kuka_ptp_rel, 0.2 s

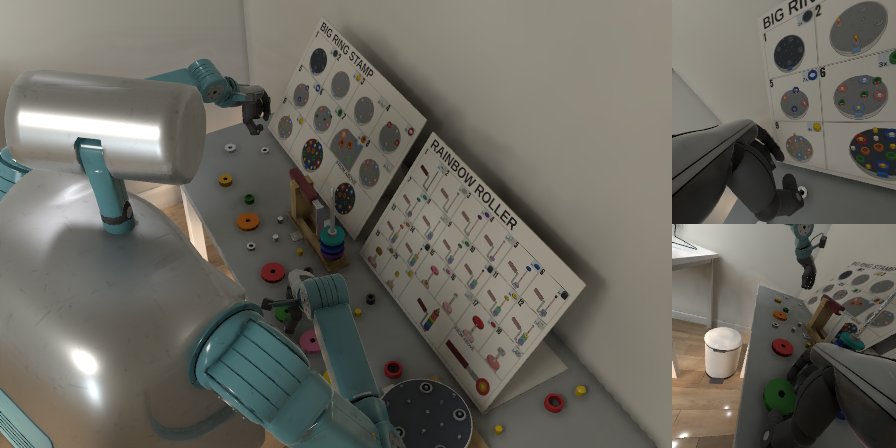R joints 26 22 -54 112 32 -63 24, 362 21 804, -20 24 -95, 76 65 0, 31, tips 16 15 107, 16 78 108, 6 44 74. L joints 66 45 -62 61 56 -44 49, 669 384 876, 13 -28 -95, -91 -42 0, 12, tips 18 -28 107, 17 -66 107, 6 -44 75. Torso joints 310. Base. Camera -254 -628 1975, 53 45 -72, 66 -75 1

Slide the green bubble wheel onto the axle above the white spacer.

R: PTP_REL {A1 -0.41, A2 -0.20, A3 -0.32, A4 -0.96, A5 -0.41, A6 1.02, A7 -0.33}
R: GRIP(29.2)
R: SET_thumb({thumb_x -0.2, thumb_y 1.7, thumb_z -1.5})
R: SET_index({index_x 0.0, index_y -2.0, index_z -1.0})
L: PTP_REL {A1 0.01, A2 -0.03, A3 0.00, A4 -0.06, A5 0.02, A6 0.01, A7 -0.03}
L: GRIP(12.5)
